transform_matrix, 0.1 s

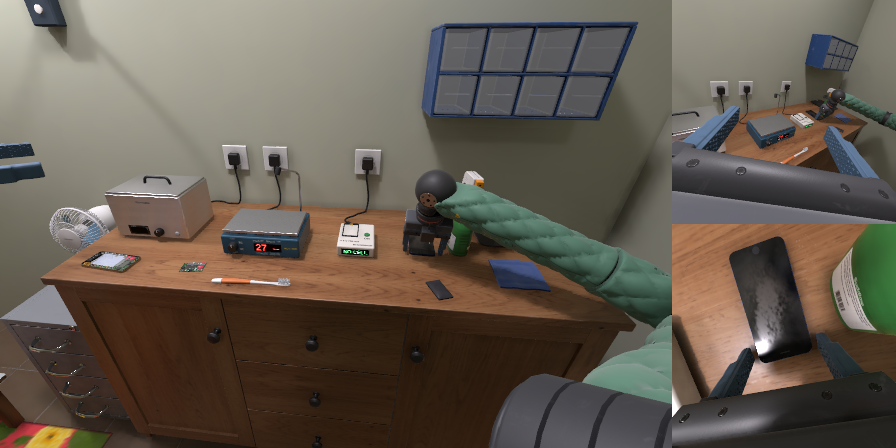R 521 -678 18, 19 -25 -95, -79 -62 0, 81. L 766 22 337, 12 -99 -7, -99 -12 -5, 110. Camera 130 -61 472, 68 -55 -48, -63 -78 0
right matrix: 0.587 -0.787 0.192 0.521 -0.746 -0.618 -0.248 -0.678 0.314 0.002 -0.950 0.018; gripper: 0.081
left matrix: -0.041 -0.992 0.119 0.766 -0.077 -0.115 -0.990 0.022 0.996 -0.050 -0.072 0.337; gripper: 0.110

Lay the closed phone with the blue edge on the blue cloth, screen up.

right matrix: 0.564 -0.787 0.251 0.533 -0.720 -0.617 -0.316 -0.694 0.403 -0.002 -0.915 0.024
left matrix: -0.042 -0.992 0.119 0.766 -0.076 -0.115 -0.990 0.022 0.996 -0.051 -0.071 0.337
